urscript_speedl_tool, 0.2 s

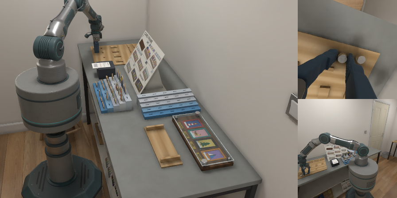R -375 953 2278, -4 99 14, -24 -14 96, 29. Base. Camera 974, 2 52 85, 100 -3 0

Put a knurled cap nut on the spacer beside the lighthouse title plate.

speedl(in_tool([0.000, 0.000, 0.002, 0.00, 0.00, 0.00]), a=5)
rq_move(196)
set_base([0.000, 0.000, 0.00])
